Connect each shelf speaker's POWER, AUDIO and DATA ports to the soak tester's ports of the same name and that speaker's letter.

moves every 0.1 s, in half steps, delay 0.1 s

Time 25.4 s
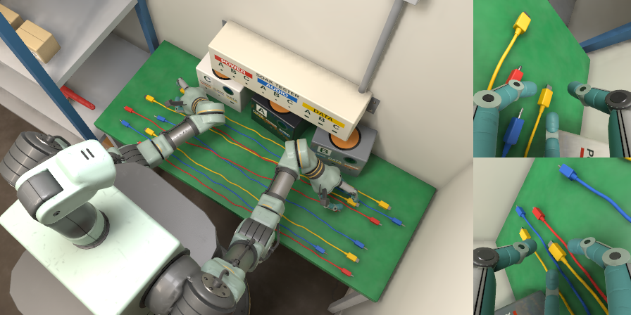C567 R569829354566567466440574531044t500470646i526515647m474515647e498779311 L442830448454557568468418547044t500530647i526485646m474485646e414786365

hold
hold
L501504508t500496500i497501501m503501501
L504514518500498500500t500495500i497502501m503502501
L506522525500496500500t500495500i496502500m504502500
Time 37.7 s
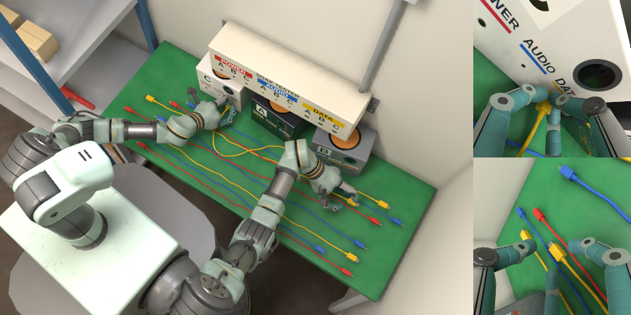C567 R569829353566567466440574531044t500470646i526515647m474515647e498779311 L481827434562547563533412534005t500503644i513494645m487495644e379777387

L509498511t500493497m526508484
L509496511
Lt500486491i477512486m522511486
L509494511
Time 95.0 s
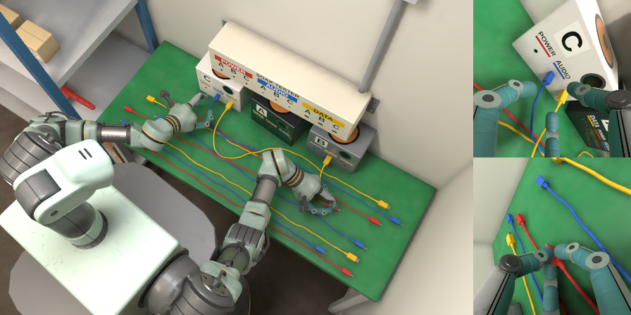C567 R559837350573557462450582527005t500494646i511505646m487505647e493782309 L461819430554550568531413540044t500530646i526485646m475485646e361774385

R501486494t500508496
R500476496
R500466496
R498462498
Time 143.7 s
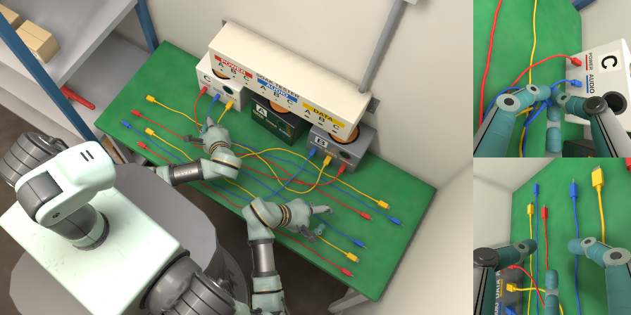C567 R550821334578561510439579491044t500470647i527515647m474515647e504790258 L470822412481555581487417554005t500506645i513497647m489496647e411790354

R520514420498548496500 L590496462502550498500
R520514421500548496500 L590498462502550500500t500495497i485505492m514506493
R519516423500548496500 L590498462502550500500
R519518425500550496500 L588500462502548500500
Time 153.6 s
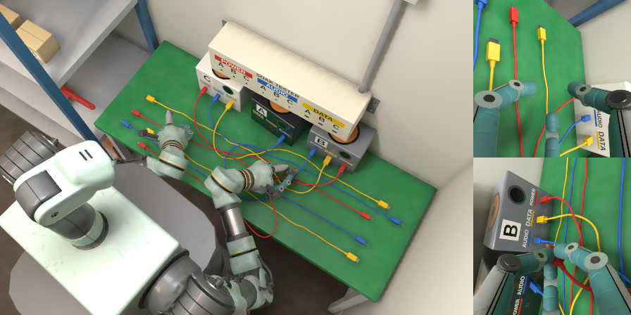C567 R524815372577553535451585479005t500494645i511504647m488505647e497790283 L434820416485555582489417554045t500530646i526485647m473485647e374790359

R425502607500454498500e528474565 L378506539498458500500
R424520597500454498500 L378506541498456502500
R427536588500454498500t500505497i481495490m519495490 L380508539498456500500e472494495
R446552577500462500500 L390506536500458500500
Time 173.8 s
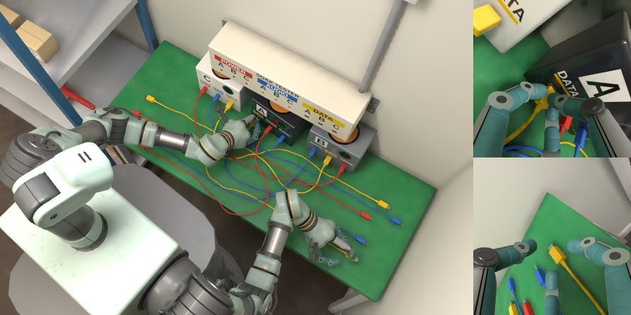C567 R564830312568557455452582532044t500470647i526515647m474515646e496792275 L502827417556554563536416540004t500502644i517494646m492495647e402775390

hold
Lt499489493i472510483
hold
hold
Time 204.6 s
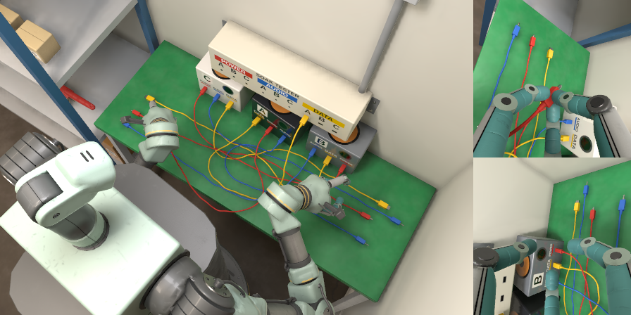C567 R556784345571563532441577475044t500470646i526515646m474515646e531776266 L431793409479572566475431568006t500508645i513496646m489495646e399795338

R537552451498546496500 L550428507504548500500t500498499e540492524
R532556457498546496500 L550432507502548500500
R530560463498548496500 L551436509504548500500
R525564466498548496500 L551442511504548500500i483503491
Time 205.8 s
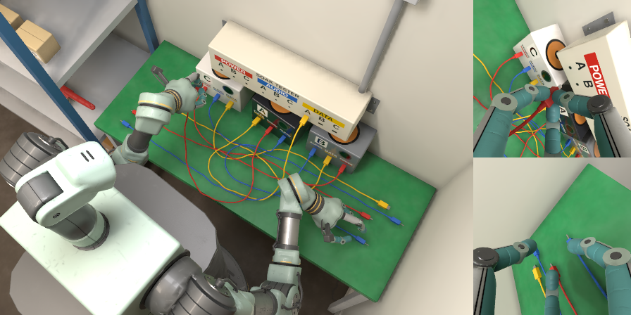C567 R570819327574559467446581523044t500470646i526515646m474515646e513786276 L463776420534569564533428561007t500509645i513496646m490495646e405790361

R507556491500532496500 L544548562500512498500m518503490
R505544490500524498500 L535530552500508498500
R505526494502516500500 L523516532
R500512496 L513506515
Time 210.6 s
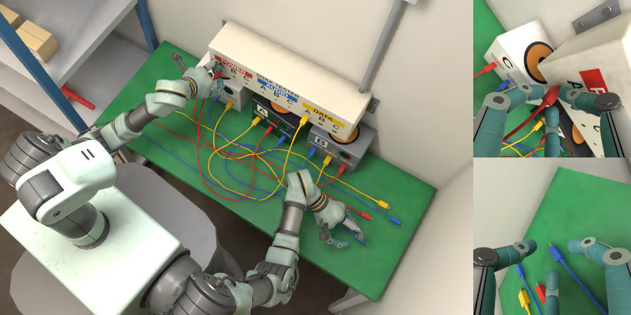C567 R571829325567557453453582533044t500470646i526515646m474515646e510785287 L472785434543560567533420551022t500518646i518491646m483490646e387785376

L489508485537502475500
L491510485539502474500
L493512487538502476500
L495508489530502481500
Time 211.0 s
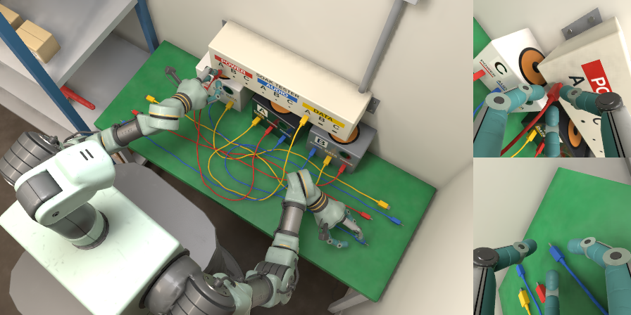C567 R571829325567557453453582533044t500470646i526515646m474515646e510785287 L471786433550539578521408533023t500519646i517490646m483490647e375786371

hold
hold
L500498498
hold
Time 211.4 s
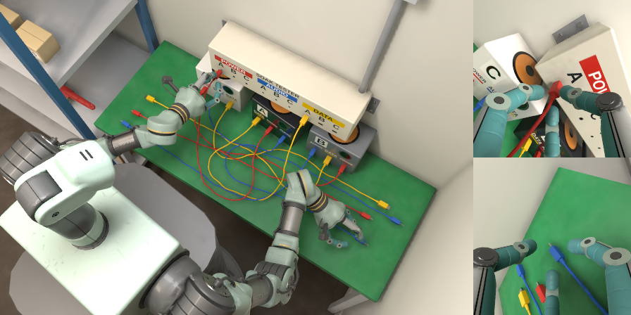C567 R571829325567557453453582533044t500470646i526515646m474515646e510785287 L471787432553527580515404523023t500519646i517490646m483490647e373786369

hold
L498496498t500496500i496502500m505503500
L498494500
Lt500495500i496502500m505503499
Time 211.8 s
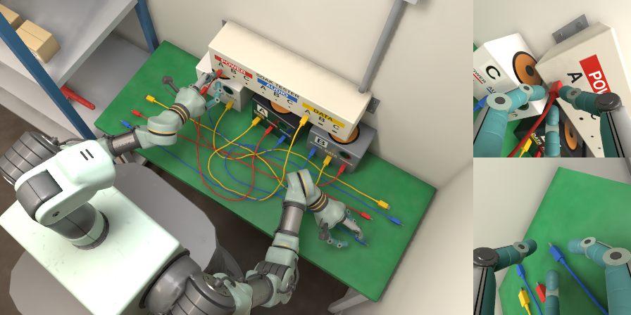C567 R571829325567557453453582533044t500470646i526515646m474515646e510785287 L471787432553527580515404523019t500517646i515491646m485491647e373786369

L500494502t500495500i496502500m505503499
Lt500496500i496502500m505503500
Lt500495500i496502500
Lt500495500i496502500m499500500
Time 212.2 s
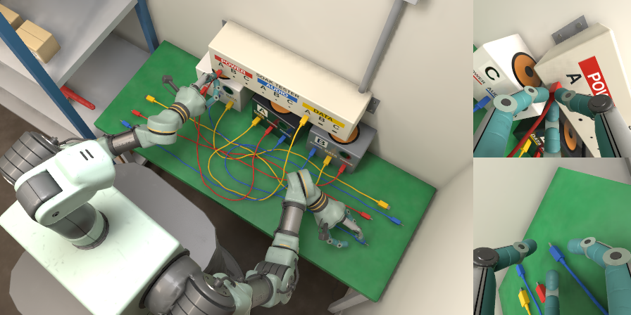C567 R571829325567557453453582533044t500470646i526515646m474515646e510785287 L471787432553527580515404523007t500511647i510494646m491495647e373786369

Lt500501500i496502500
L500496500t500496498i494504497m508505496
L504494502t500492496i490506494m513508494
L504492504t500491496i490506493m514507493
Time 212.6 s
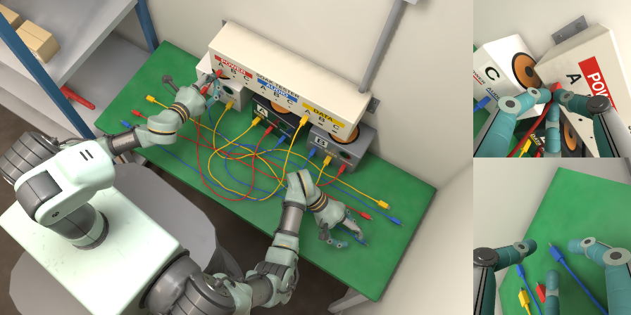C567 R571829325567557453453582533044t500470646i526515646m474515646e510785287 L471787432553527580515404523004t500509646i508495647m491495647e373786369

L505490507t500492496i489506493m514508492
Lt500493496i488507492m515508491
L503492506t500492496i486507492m516509491
Lt500491495i485508491m517510490
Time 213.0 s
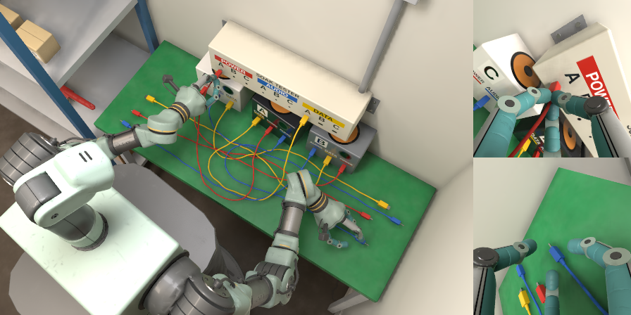C567 R571829325567557453453582533044t500470646i526515646m474515646e510785287 L471786432553528580515404523001t500506645i509496646m492495647e373786370

Li484508490m518510489
Lt500490494i483509489m519511488
Lt500489494i482510488m520512487
Lt500488493i481510487m520512486
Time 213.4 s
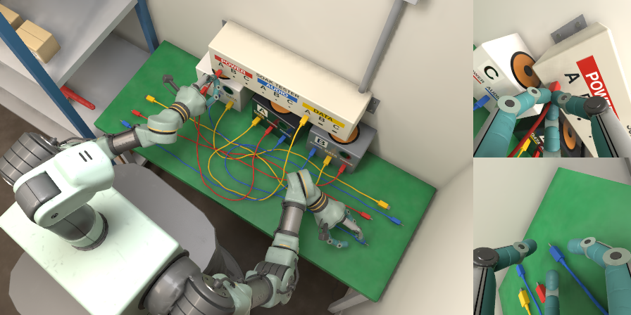C567 R571829325567557453453582533044t500470646i526515646m474515646e510785287 L471786432553528580515404524001t500506645i509496646m492494647e374786370

Lm521513485
L503494508t500487492i480511486m522514484
L505494511t500486492i479512485m523514483
L507494515t500485491i478512484m524515482
L508494517t500484490i477513483m525515481
L508494519i476514482m526516480
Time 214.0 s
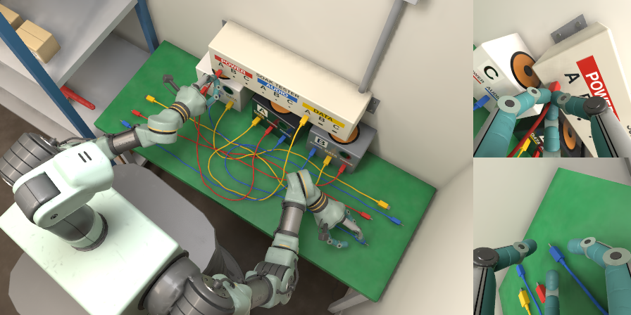C567 R571829325567557453453582533044t500470646i526515646m474515646e510785287 L471786432553528580515404524001t500506645i508496646m492494647e374786370

L508494519t500483489i475514481m527517479
L506494517i474514480m528517478
L506492517t500482488i474515479m529518476
L506492519t500481487i473516478m529518475
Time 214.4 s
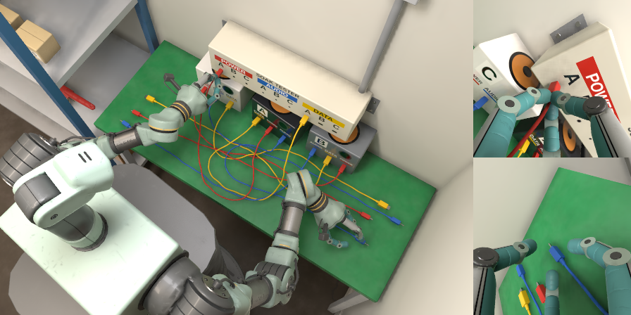C567 R571829325567557453453582533044t500470646i526515646m474515646e510785287 L472786433553528580516404524001t500505645i508495646m492494647e374786371

L508490519i472516477m530519474
Lt500480486i471516476m531519473
L506490519
hold
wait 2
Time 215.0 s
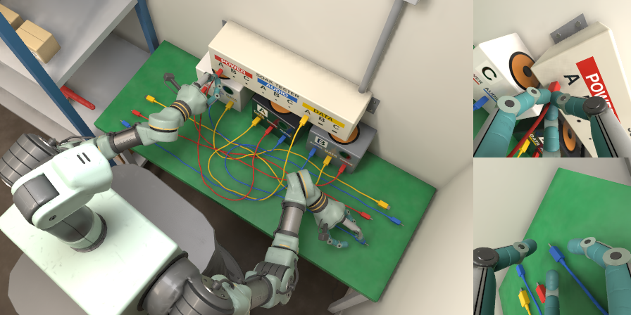C567 R571829325567557453453582533044t500470646i526515646m474515646e510785287 L472786433553529580516404524001t500505645i508495646m492494647e375786371

hold
R512510501t500505500i496498500m503498500 L501492506t500484488i475515479m528518476
R524520504 L495496493500498500500t500499496i491505491m511508489
R532526503t500505500i496498500 L493494489t500518501i510494499m490496498
R526526500t500505500i496498500m503498500 L491494487t500524503i518489502m482491500
R519520494t500505500i496498500 L486492477t500523503i520487503m480488502
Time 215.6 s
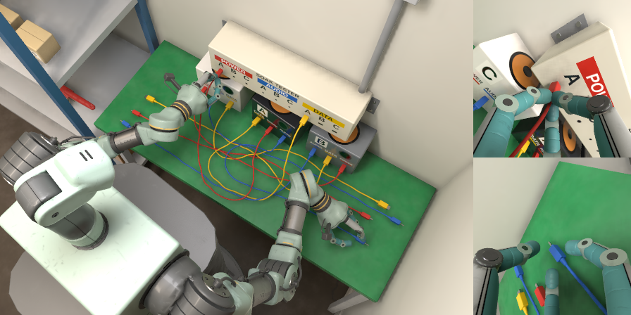C567 R575833326567557452453582533035t500476646i522513646m477513646e513783289 L472786433552529580516404525012t500515644i512494644m489494644e374786370

R511518491t500505500i496498500m503498500 L481490470t500511501i512493502m488493502
R507512493t500505500i496498500m503498500 L477486464t500503500i504497500
R502510496t500505500i496498500m503498500 L476486462m500499500
R500508498t500505500i496498500m503499501 L476486462t500499500i499500500m501500500
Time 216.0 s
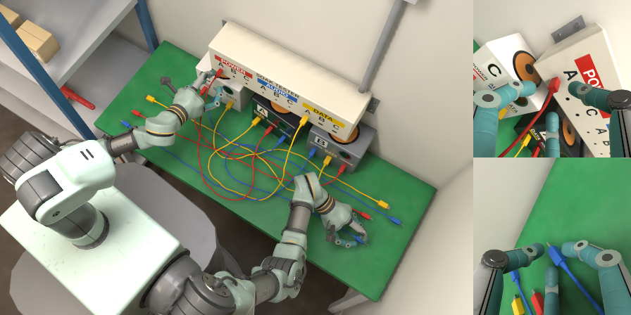C567 R577836325567557453453582533024t500482646i518510646m480510646e515782290 L469785428552529580516404524046t500531646i527485646m473485647e371787367

R500508498t500505500i496499500m503500501 L476488462
Rt500505500i496499500m504501501 L479488466
Rt500505500i496500500m504501501 L483488470
Rt500505500i495500501m505501501 L488490481
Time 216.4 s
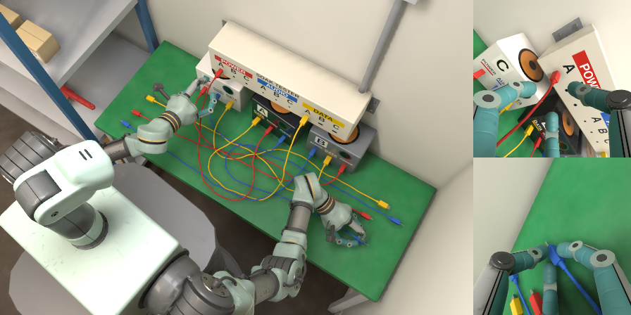C567 R577837325567557453454582533014t500488647i515506646m483506646e515782290 L465783422552529580516404524045t500530646i526485646m474485647e368787363

Rt500505500i495500500m505501500
Rt500505500i495499500m506500500
R500504496t500501499i497501499m503502499
Rt500504497i493498497m507499497
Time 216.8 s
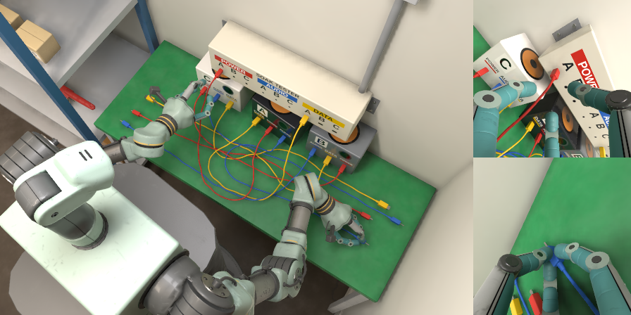C567 R577837325567557453454582533008t500492647i512505647m486505647e515782290 L463782421552529580516404524045t500530646i526485646m474485647e367787362

R500502496t500507495i489496494m510497495
R498500496t500508496m510497495
R498496496
R498490498
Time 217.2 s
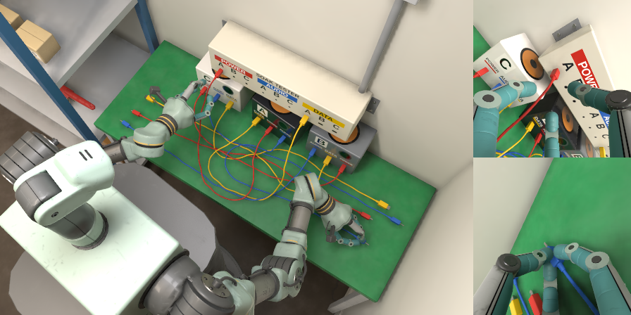C567 R577837325567557453453582533006t500493646i511504646m487505646e515782290 L463782421552529580516404524044t500530646i526485646m474485647e367787362

R498484498t500506497i490496495
R498474498
R498466498
R498462498
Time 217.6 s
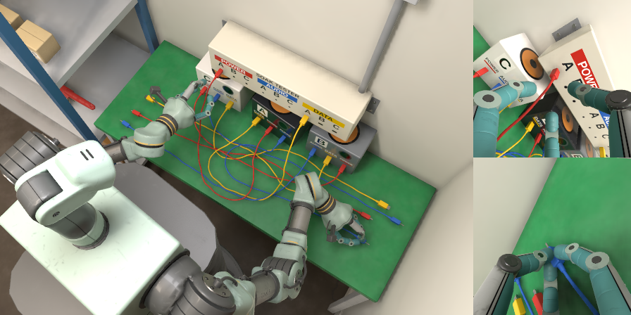C567 R577835325567557453453582533006t500494646i511505646m487505646e515782289 L464782421552529580516404524044t500530646i526485646m474485647e367787362

R500464498
R498474498
hold
R498494498
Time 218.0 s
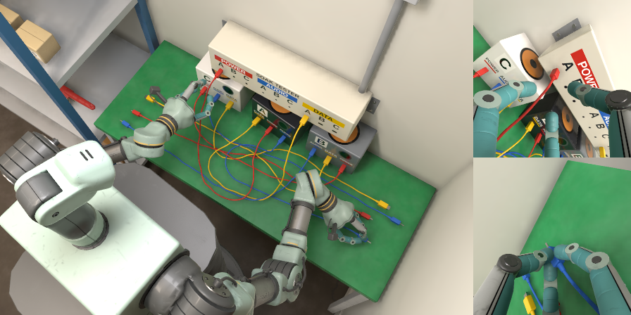C567 R577829325567557453453582533006t500494646i511505646m487505646e514783288 L464782421552529580516404524044t500530646i526485646m474485647e367787362

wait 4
L500496496
hold
hold
hold
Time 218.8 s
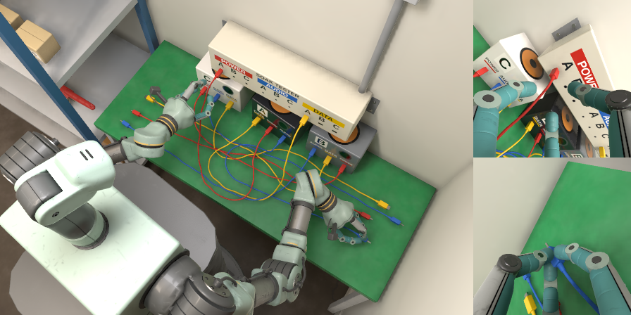C567 R577829325567557453453582533006t500494646i511505646m487505646e514783288 L464782420552529580516404524044t500530646i526485646m474485647e367787362

hold
Rt500507496i487493492m513494493
Rt500508496i486493492m514494493 Le494490524
Le490484539
R496492502500498500500 L492496499500498500500e488482539
R487480511500494500500 L476494498498492500500e489492515
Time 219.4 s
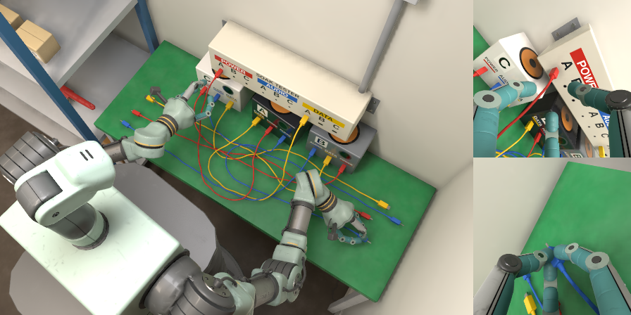C567 R577829325567557453453582533005t500494646i511505646m487505646e514783288 L464782420552529580516404524044t500530646i526485646m474485647e366785366

R476462522502486498500 L454492496496486500500
R463446535502476498500 L431492491494476499500
R450430543500468498500 L410494491494468497500
R439420554500460498500 L396500490492460497500
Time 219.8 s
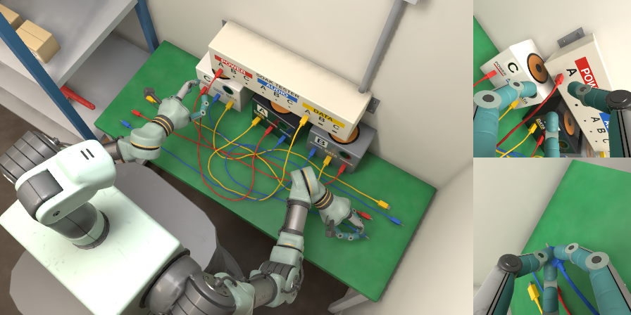C567 R574825328570557458451582530005t500494646i511505646m487505646e512784286 L458781420547530583514405527044t500530646i526485646m474485647e364785365

R430416562500456496500 L386504491490456499500
R423418567500454496500e488506495 L382508493490454499500
R419424567500454496500 L384514493490454499500
R417428568500454496500 L390520494490454499500
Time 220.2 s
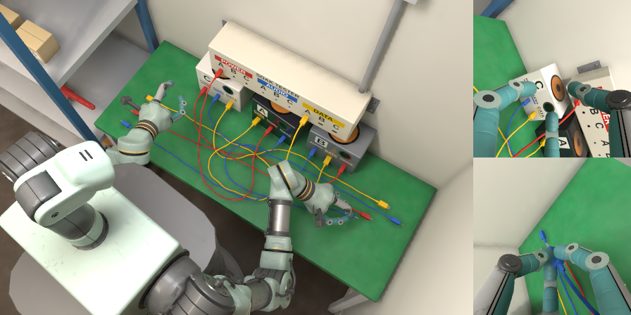C567 R564812339579556476447583518005t500494646i511505646m487505646e509786284 L439782419527535590505406534044t500530646i526485646m474485647e360788352

R415434568500454498500 L400528493490452499500
R413438570500454498500 L412536494490452499500
R411444570500452498500 L424544495490452499500
R409448570500452496500 L434552496490454497500
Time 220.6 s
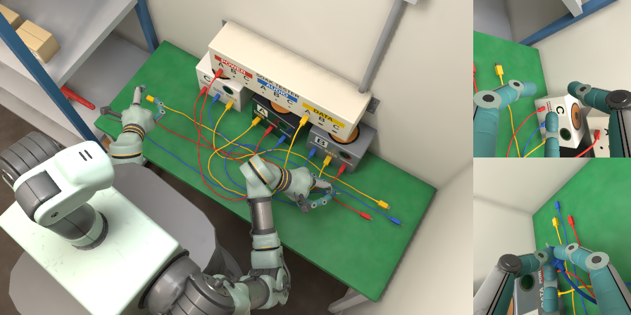C567 R548799353584555501445584501005t500494646i511505646m487505646e506787286 L419788418499540591493409540044t500530646i526485646m474485647e361790337

R407454571500452496500e505490529 L442556494490454497500
R405458571502454496500e507488533 L450562495490454497500
R405460571502454498500 L456566496488454499500
R405464571500452498500t500507496i485493491m514494492 L462570498488454499500
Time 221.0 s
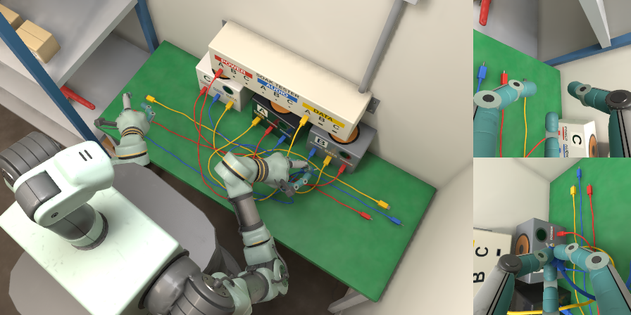C567 R532792366581553524449585487005t500494646i511505646m487505646e507785291 L409798418476546586480411542044t500530646i526485646m474485647e369792329

R407464573500452498500 L466572499488454499500
R406466575500452498500 L470574499490454499500
R408468578502452498500 L474576500490454497500
R412470580502452498500e525464559 L476580500490454497500
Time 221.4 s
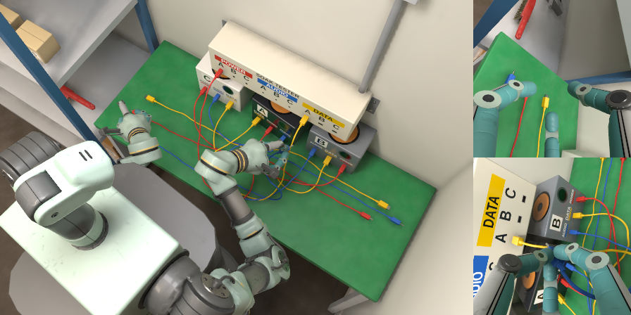C567 R516786380572552545455585474005t500494646i511505646m487505646e508782299 L403811418455551573469414541044t500530646i526485646m474485647e381794326

R418476585502454498500e532454563 L478578500490456497500
R429484592500454498500e540444566 L482572500490460499500
R447494597500458498500 L486562499492466499500
R469502595500464498500 L490548499494474499500
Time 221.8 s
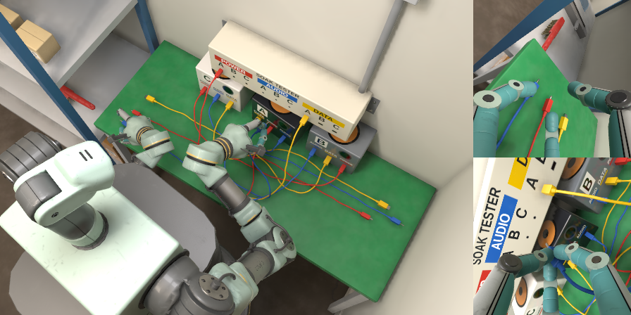C567 R502783395558551563465586463005t500494646i511505646m487505646e513774310 L399824418439555557458417536044t500530646i526485646m474485647e393794328

R490508585500472498500 L494532497496482498500
R506508567 L496516498
R512504545
R508500523502496502500
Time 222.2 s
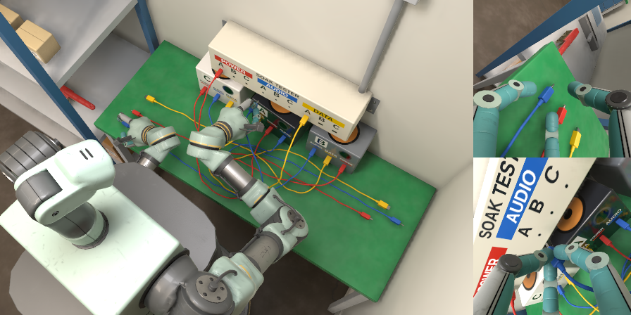C567 R500784410549550571472586458005t500494646i511505646m487505646e518766317 L397830417434557549454418534044t500530646i526485646m474485647e397794330

L500496498498500500500
L500496498
hold
hold
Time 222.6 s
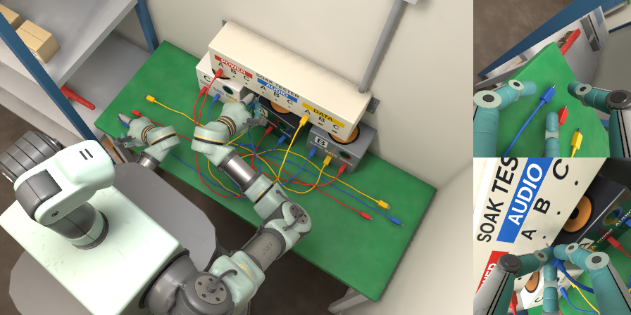C567 R501785412548550572472587459005t500494646i511505646m487505646e519765317 L397830417434558549454418534044t500530646i526485646m474485647e397794330

R506496501
R512496505498500498500
R513498509
R511498511
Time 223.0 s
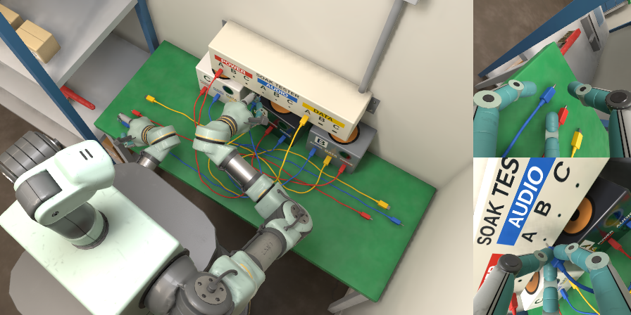C567 R502785413548550572472586458005t500494646i511505646m487505646e519764318 L397830417434558549454418534044t500530646i526485646m474485647e397794330

R507498509
R507496507
R504496504
hold
